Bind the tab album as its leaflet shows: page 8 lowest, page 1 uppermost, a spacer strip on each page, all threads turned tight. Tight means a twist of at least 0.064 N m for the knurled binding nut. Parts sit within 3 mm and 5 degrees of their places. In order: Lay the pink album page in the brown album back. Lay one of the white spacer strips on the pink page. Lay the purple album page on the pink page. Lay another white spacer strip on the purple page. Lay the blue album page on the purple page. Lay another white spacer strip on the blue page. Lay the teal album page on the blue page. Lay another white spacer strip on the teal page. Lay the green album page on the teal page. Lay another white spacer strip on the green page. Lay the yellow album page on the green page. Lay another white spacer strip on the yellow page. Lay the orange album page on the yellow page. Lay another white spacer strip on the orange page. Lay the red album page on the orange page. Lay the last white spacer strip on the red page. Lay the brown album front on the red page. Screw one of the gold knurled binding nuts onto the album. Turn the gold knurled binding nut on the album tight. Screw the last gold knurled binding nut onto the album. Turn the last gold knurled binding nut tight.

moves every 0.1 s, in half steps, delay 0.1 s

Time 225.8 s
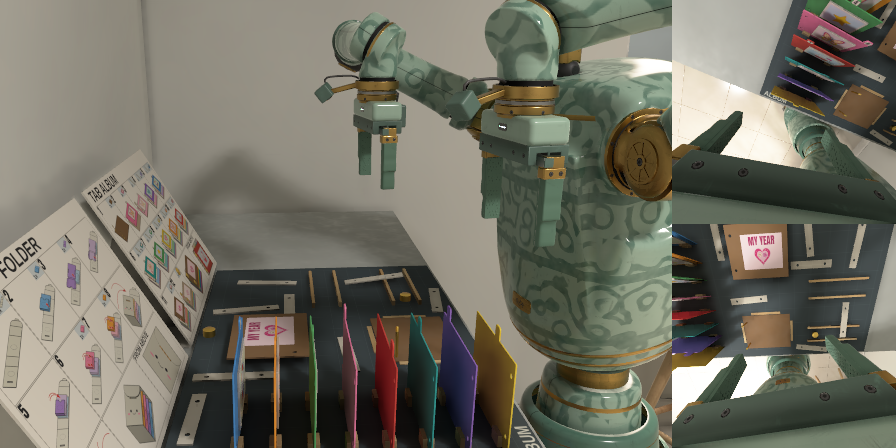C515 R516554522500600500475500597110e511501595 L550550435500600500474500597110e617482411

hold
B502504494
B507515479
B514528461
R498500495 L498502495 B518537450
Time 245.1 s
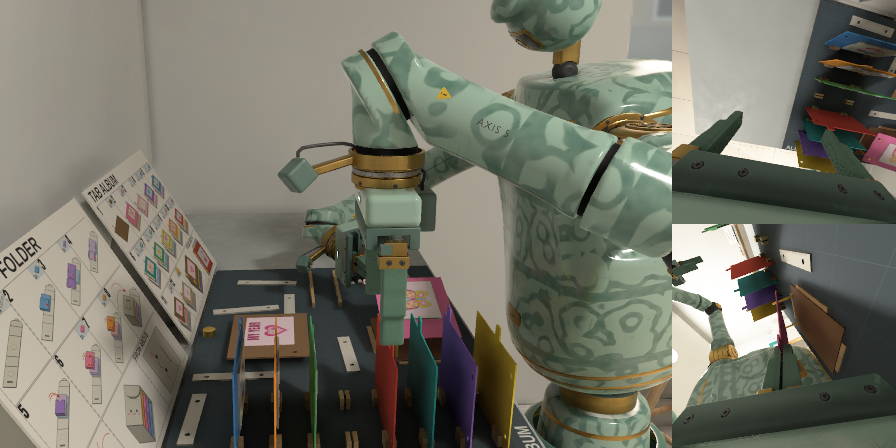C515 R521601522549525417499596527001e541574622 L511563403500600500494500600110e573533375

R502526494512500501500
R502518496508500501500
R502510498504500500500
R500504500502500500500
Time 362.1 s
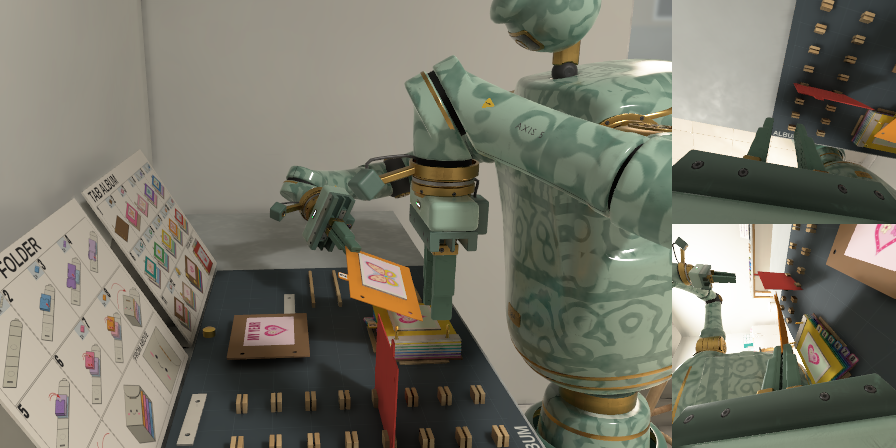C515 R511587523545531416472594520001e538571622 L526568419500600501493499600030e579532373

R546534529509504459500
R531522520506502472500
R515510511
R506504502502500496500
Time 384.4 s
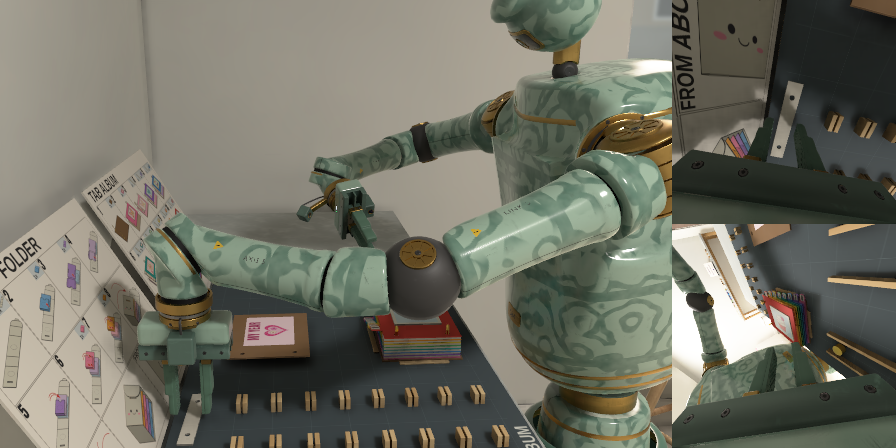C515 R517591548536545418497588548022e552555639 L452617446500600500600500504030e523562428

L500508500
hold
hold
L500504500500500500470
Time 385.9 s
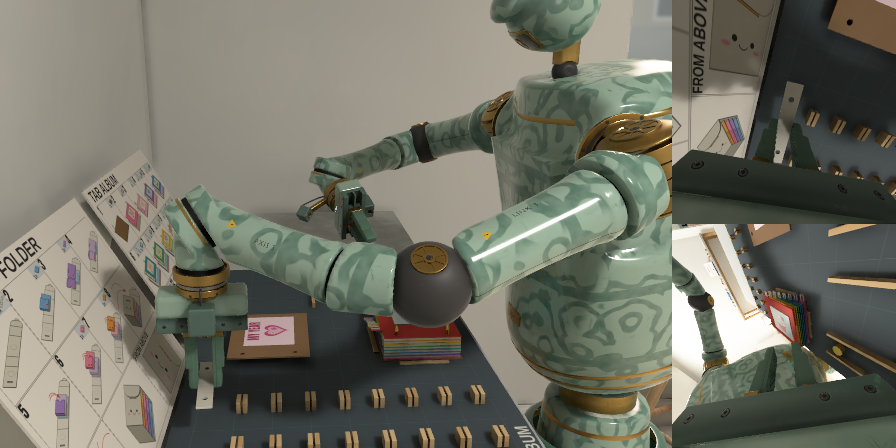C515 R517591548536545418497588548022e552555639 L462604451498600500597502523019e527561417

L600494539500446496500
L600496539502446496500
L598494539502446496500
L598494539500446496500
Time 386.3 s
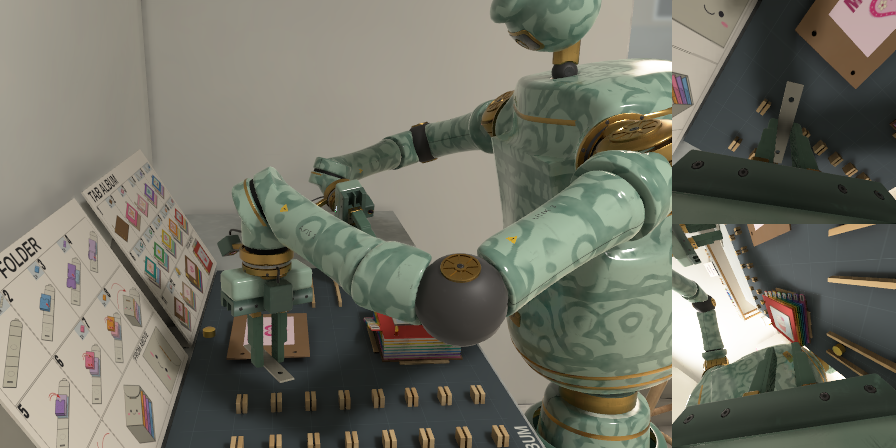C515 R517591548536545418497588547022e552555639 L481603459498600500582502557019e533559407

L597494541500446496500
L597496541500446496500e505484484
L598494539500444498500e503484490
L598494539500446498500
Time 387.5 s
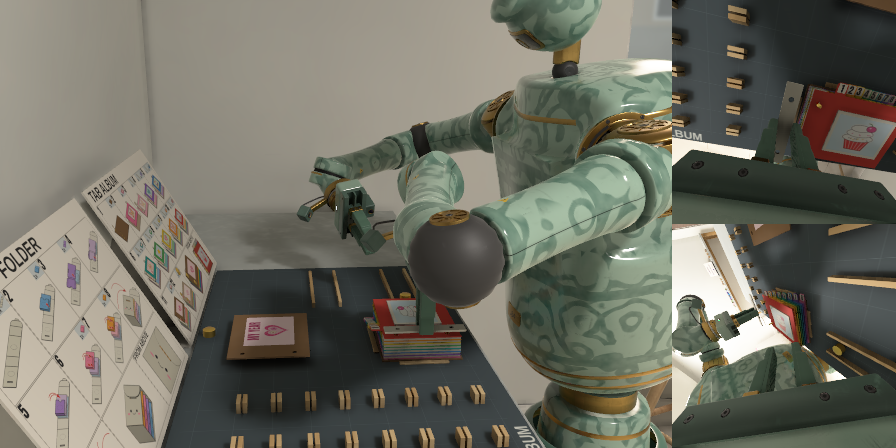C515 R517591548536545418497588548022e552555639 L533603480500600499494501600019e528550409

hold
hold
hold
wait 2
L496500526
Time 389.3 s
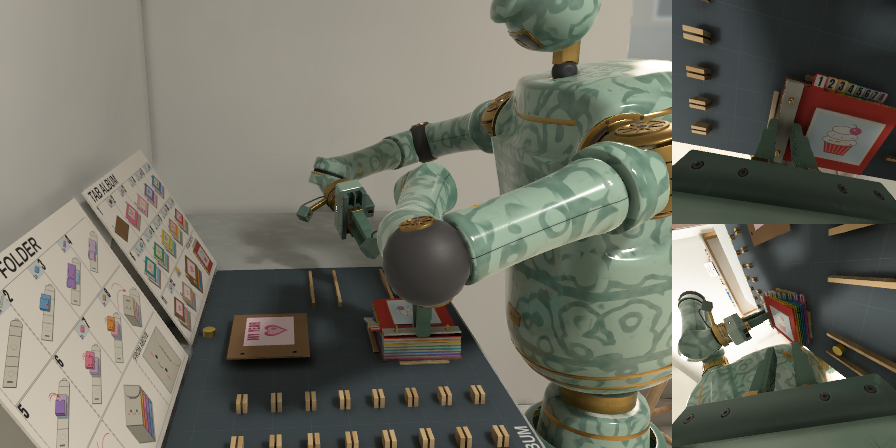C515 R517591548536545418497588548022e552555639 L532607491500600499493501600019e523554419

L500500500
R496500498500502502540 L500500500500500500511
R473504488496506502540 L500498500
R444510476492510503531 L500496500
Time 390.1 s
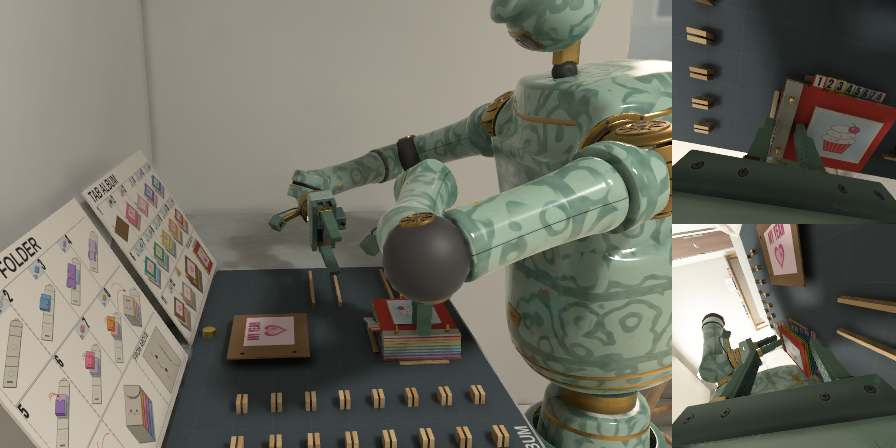C515 R495595539523537410498592538070e541564629 L532604489500600499493501600030e524551417

R391518454485520509500e463574423 L496436419
R397520455485520507500e470574416 L493442395
R425528457488516505500e479560422 L490448383
R453536459492510503500e486540441 L490446381
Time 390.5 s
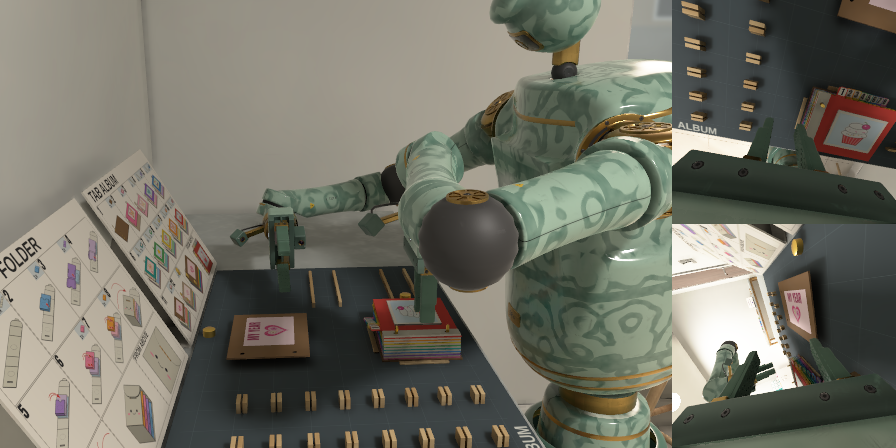C515 R474599529510528405498596528070e534578612 L530591469500600500493500600030e536541397

R480530471498506502500e492522465 L492446383
R493520483 L492448383498500500500
R500508494 L492446381
R502504498 L492446381
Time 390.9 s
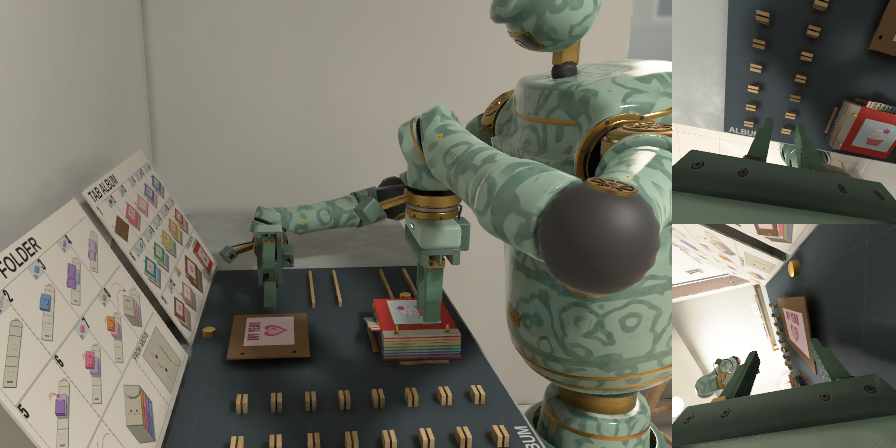C515 R472604525508528404498596527070e533581607 L528578442500600500493500600030e559535380

L492448385
L492452391
R500498500 L494462413
L496474442
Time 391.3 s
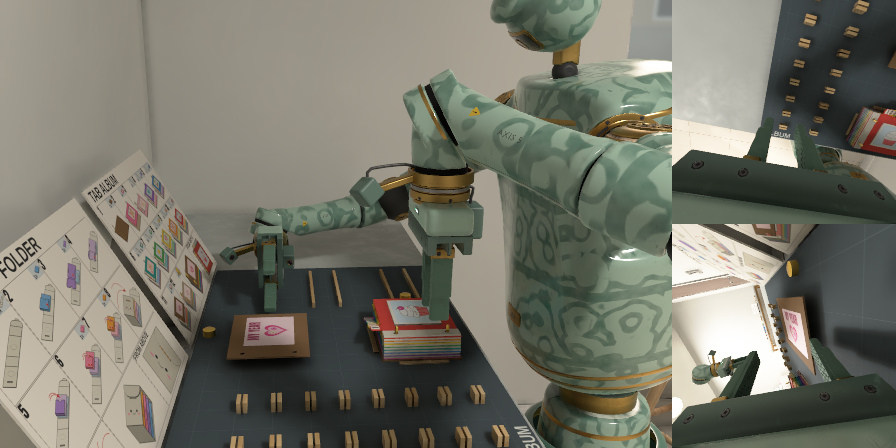C515 R472604525507528404498596528070e533581607 L527570423500600501493500600030e577532374

L498486472
L499494490
L500500498500500502500
hold
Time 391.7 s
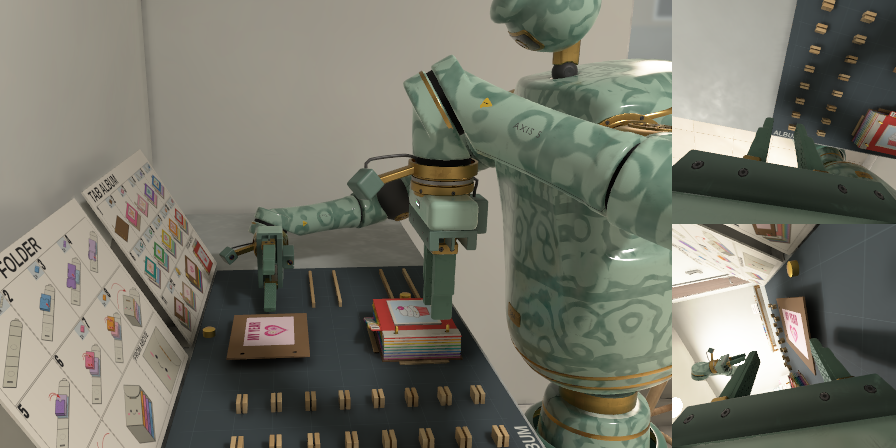C515 R472604525507528404498596528070e533581607 L526568419500600500493500600030e579532373

hold
hold
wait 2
R502512494
R505522488
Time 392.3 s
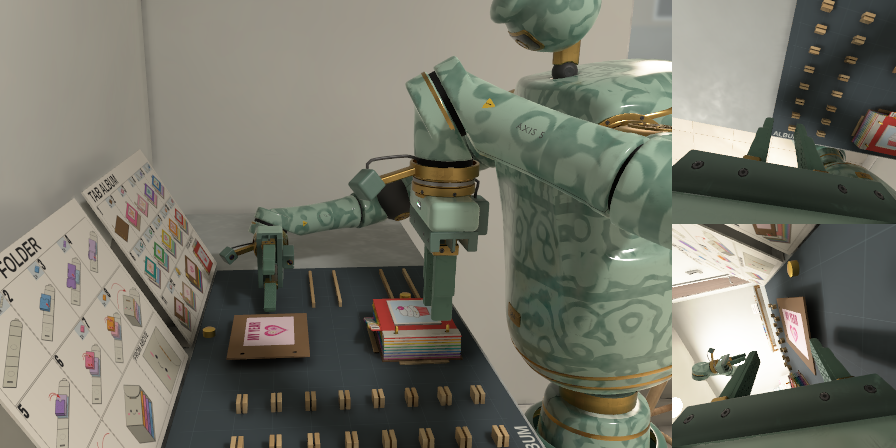C515 R472605525507528404498596528070e533581607 L526569419500600500493500600030e579532373

R505518480
R504508474
R504502476
R503500482
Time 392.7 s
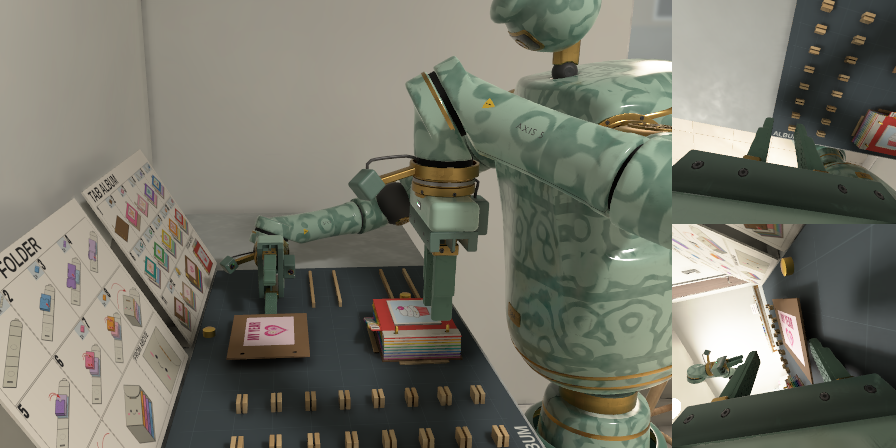C515 R472608520507528404498596528069e533583604 L526569419500600500493500600030e579532373

R501500490
hold
hold
hold
R500500498500500502460
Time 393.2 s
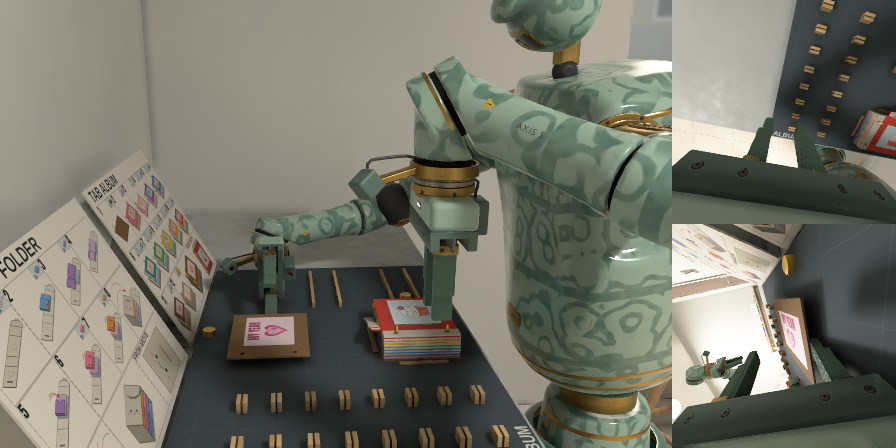C515 R472608519507528404498596528069e533583603 L526569419500600500493500600030e579532373

R500500498500500502460
R500500500500500500460
R502498500500500500463
hold
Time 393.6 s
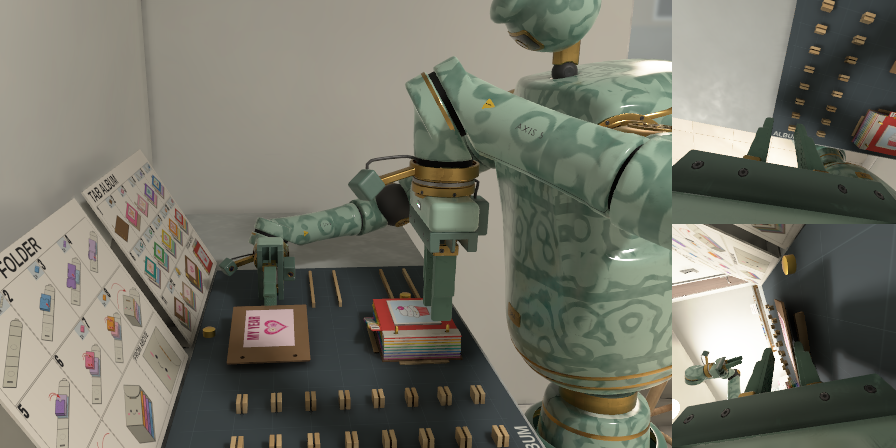C515 R472608518507528404498596528002e532583603 L526569419500600500493500600030e579532373

hold
hold
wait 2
R500500502
hold
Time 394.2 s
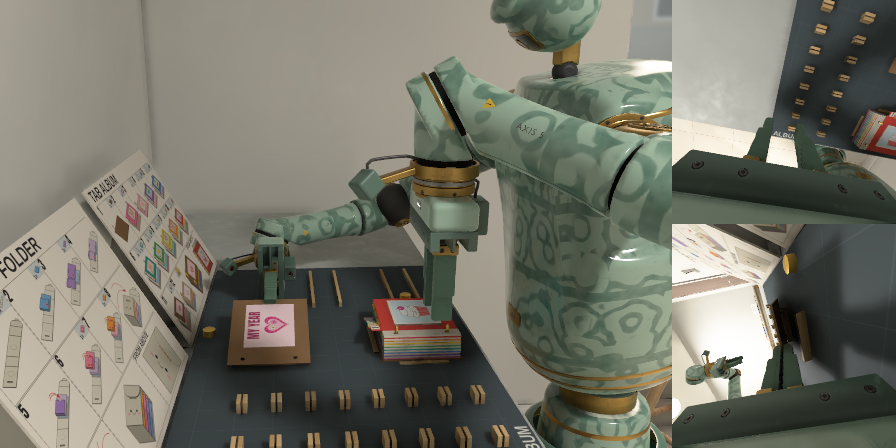C515 R473608519507527404498596527002e533583603 L526569419500600500493500600030e579532373

hold
hold
R504478502
R510456505500500500500
R537440509
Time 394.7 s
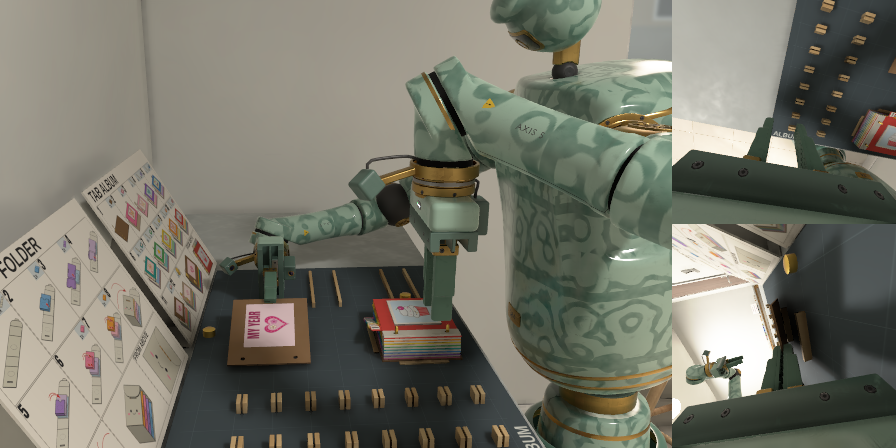C515 R473605519507528404498596528002e533582606 L526569419500600500493500600030e579532373

R569438513496500500500
R591452518494500500500
R601466521
R597482519494498500500
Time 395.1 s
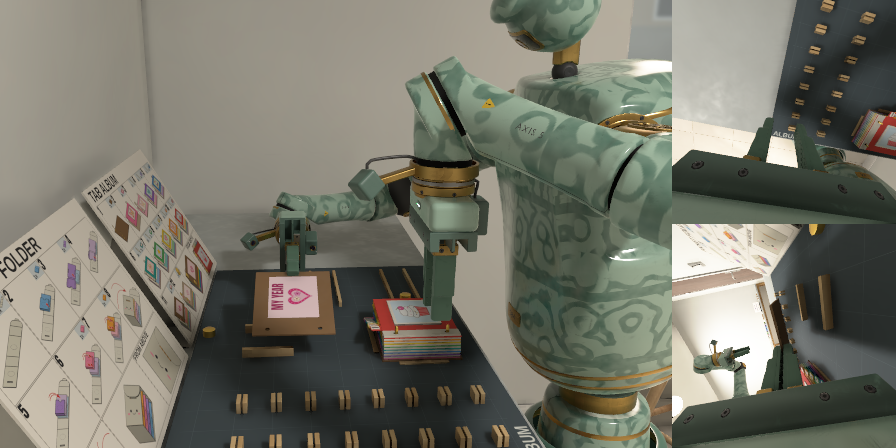C515 R487594522506526404498596526002e544580620 L526569419500600500493500600030e579532373

R591494516
R585502518496500498500
R585504518496500500500
R585504518e557478542
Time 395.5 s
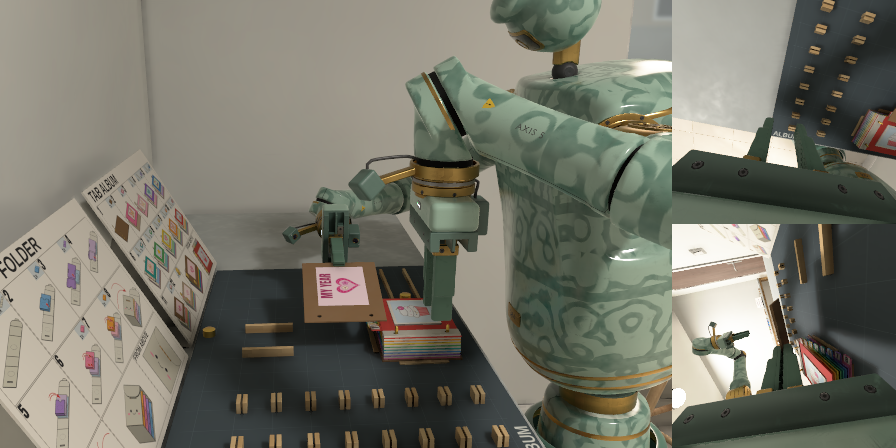C515 R506593526506524403498597524002e557578630 L526569419500600500493500600030e579532373

R583504516
R581504516498500498500
R577504515496500498500
R559504512
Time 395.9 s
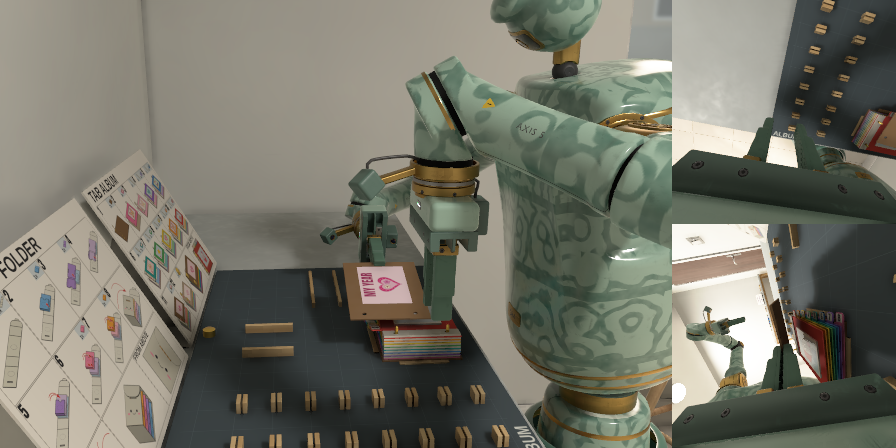C515 R525594530506522403499598522002e569572638 L526569419500600500493500600030e579532373

R540502507
R520500503
hold
hold
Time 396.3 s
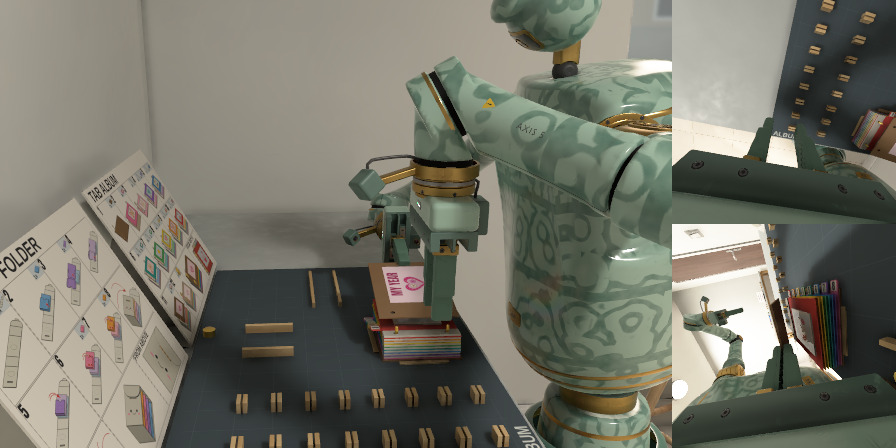C515 R531594531506522403499598522002e572570640 L526569419500600500493500600030e579532373

hold
hold
R503502488
R504504476
R504504474
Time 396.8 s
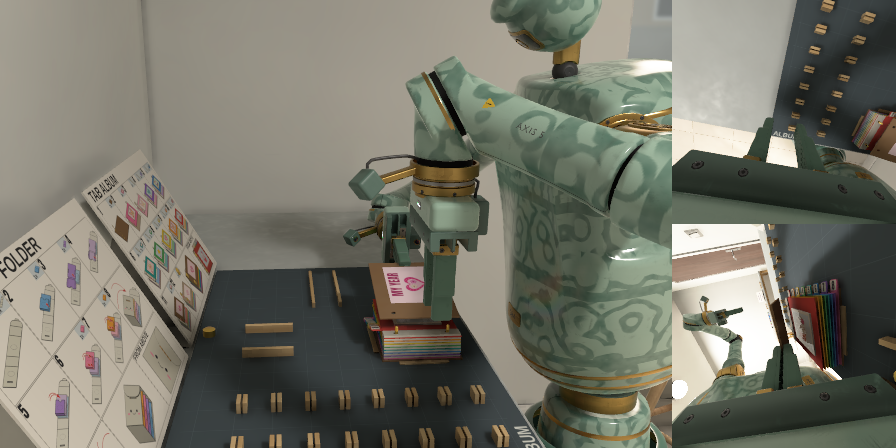C515 R531595529506521403499598521002e571572639 L526569419500600500493500600030e579532373

R503504480
R503504490
R502506496
R502510498
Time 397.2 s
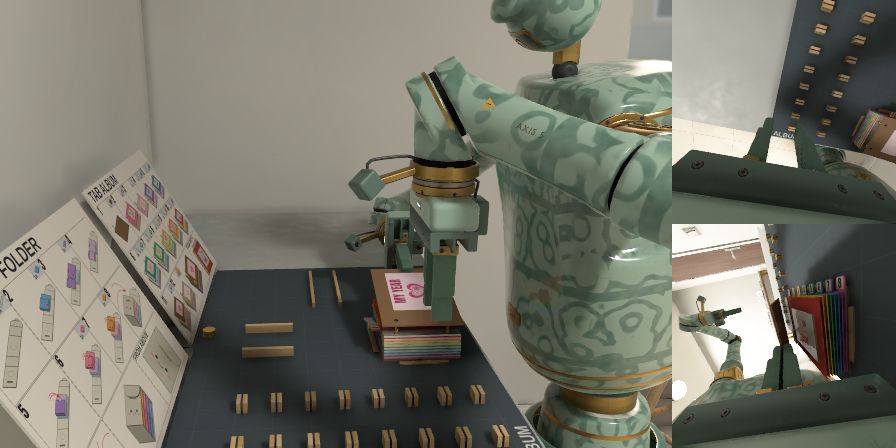C515 R531596526506521403499598521002e570574637 L526569419500600500493500600030e579532373

R502514498
R500512500
R500510500
hold
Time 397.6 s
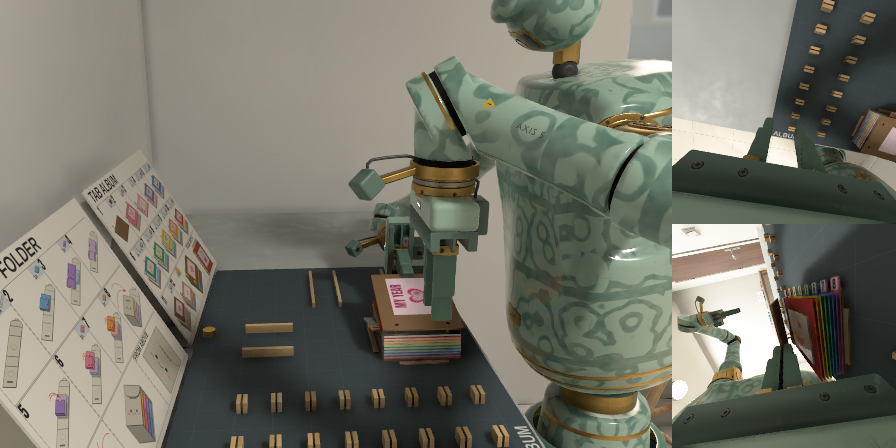C515 R531599525506521402499598521002e571576636 L526569419500600500493500600030e579532373

hold
hold
R500504502508500501520 L502506530500498500506
R500510502514500501500 L503516566500496500500
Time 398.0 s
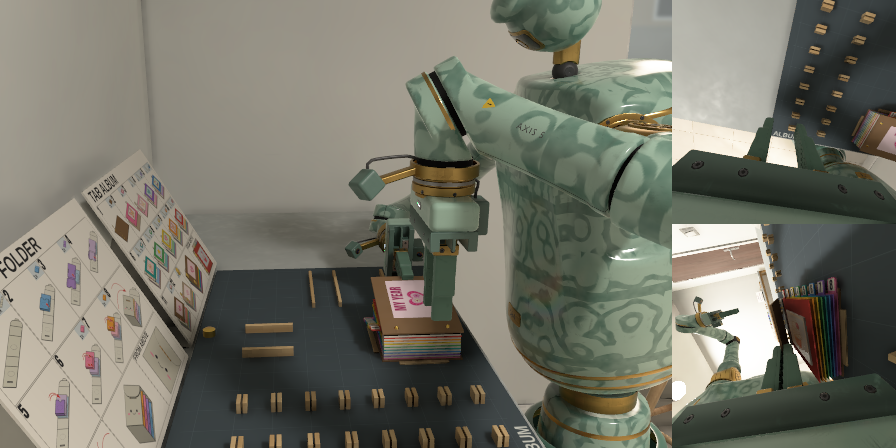C515 R532599525506523403499597523021e570575636 L526569421500600500492500600036e578532373

R500514504520500501500 L505526597500494498500
R502514506522500502500 L506530611500494498500
R501512516518500501500 L508532621500494500500
R498506530 L507532623502494500500
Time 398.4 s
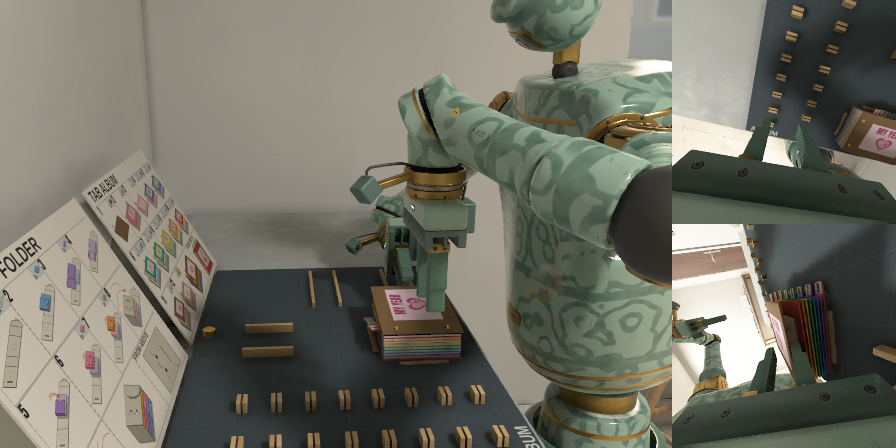C515 R531602527506537407498593536022e567571638 L527575444500600499488501599036e559532380

R495482544 L507532625502492500500
R490460551502500502500 L507532625502492500500e386510588
R466446558508500503500 L507530623502494500500e393514601
R439440564514498501500 L507530623502494500500e404514610
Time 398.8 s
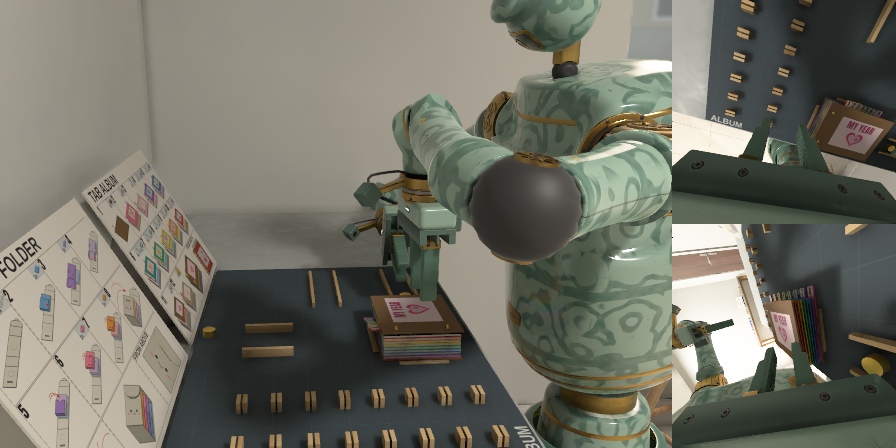C515 R526594539506541409497591541022e569560643 L529583473500600499482501598036e535533398

R419442567518498501500 L505532625502492500500e416514618
R413446566518500501500 L505532625502492500500e429516621
R411448568518500501500 L507532625502492500500e443520626
R413450566520500501500 L507530623502494500500e457520625
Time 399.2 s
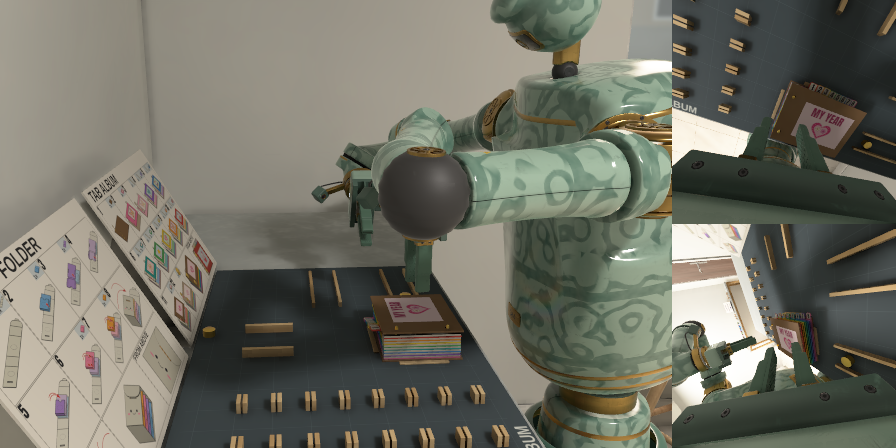C515 R508583554506553416496585553022e563554644 L530590499500600499477502597036e519536424

R415450564520500501500 L507530625504494500500e471522624
R420454561518500501500 L507532625504492500500e483526623
R437464548514500503500 L505532625502492500500e493526622
R458476533510500503500 L505532623502494500500e504528621
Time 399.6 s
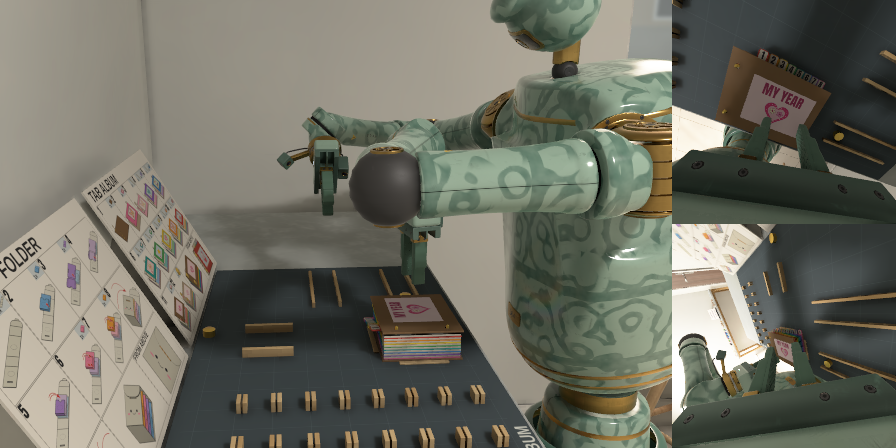C515 R492574565505563422495578563022e554553640 L532597524501600499472502596036e515541451

R479490517506500500500 L505532623502494500500e514528617
L508534619502492500500e524530612
L507544601e530538590
L503554574504496502500e529544566
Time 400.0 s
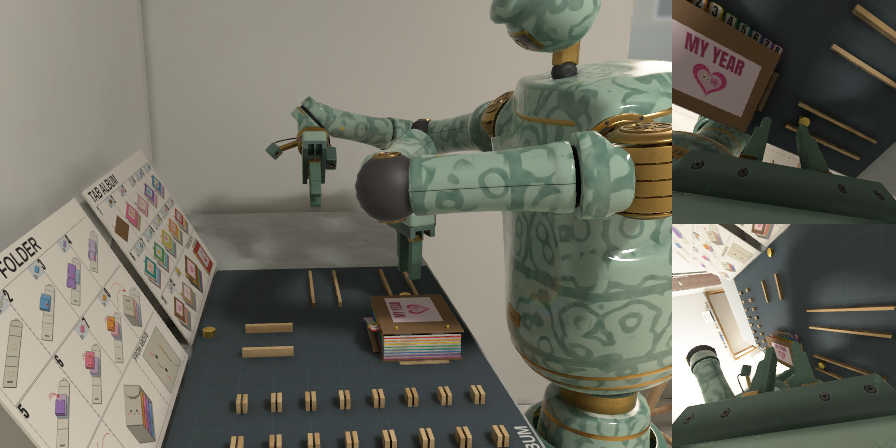C515 R491573567506564424495577564022e552553639 L533606547501600499468502595036e520547475

L501550542e520538535
L499536518e511528513
L498518504e504516502
hold
